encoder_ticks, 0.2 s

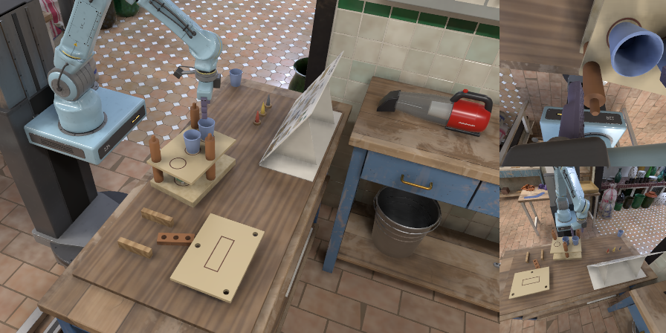R joints -4 22 11 110 -20 57 -17, 502 97 227, -1 1 -100, 33 -94 -1, 71. Torso joints 513. Base. Camera 1038 -972 1049, -25 69 -68, 93 37 4
2007,2300,2173,3301,1820,2691,1850,71,513,0,0,2048

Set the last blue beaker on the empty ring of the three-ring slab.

1940,2324,2181,3279,1811,2690,1952,71,513,0,0,2048
